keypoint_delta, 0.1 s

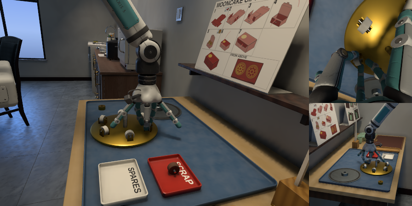R -9 297 596, 3 100 -1, -8 1 100, 28, tips 0 -20 147, 110 -36 131, 12 17 146, -13 20 147, -111 -36 131. Camera 342, 2 34 94, 100 -7 0

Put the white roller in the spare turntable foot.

R500500500500500494500500503t500499500i500500500m501501500r499501500l500500501
